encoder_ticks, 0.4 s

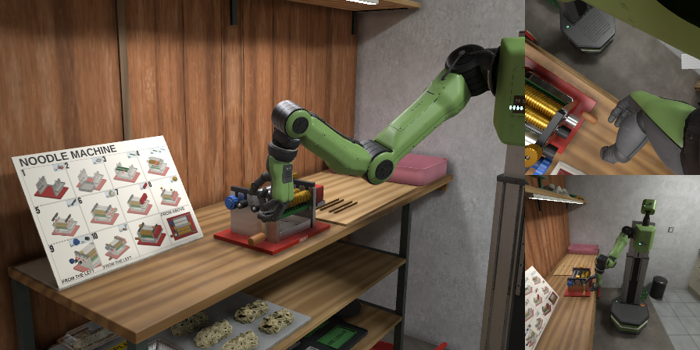R joints 42 19 79 -114 -110, 571 -402 146, 15 -79 -60, -5 60 -80, 45, tips 15 17 124, 24 76 125, 6 77 125, -10 40 66. Torso joints 701. Base. Camera 1337 455 469, -65 -72 -22, -74 67 0
2526,2266,2941,754,797,45,15,17,124,24,76,125,6,77,125,-10,40,66,701,0,0,2048

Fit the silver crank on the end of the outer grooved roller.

2576,2213,3000,780,778,44,15,17,124,24,77,125,6,77,126,-10,40,65,701,0,0,2048
